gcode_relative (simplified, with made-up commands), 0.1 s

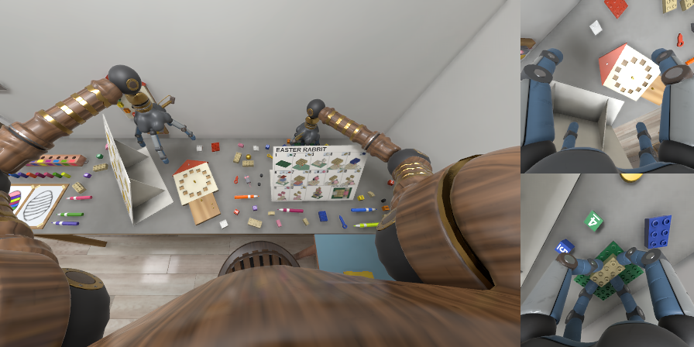R 683 -373 30, -3 0 -100, 97 -24 -3, 25, tips 0 -24 176, 38 -1 178, 0 21 175, -37 -1 178. L 682 307 245, 0 0 -100, 0 -100 0, 195, tips 0 110 179, 110 0 179, 0 -110 179, -110 0 179. Base. Camera 102 -11 854, 48 -9 -87, -18 -98 0

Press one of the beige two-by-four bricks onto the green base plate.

T1 G91 G1 X-0.5 Y0.3 Z2.9 A0.0 B0.0 C0.0 S10.1
T2 G91 G1 X-0.6 Y-0.1 Z0.4
M100 (base) 0.4 -0.1 0.0
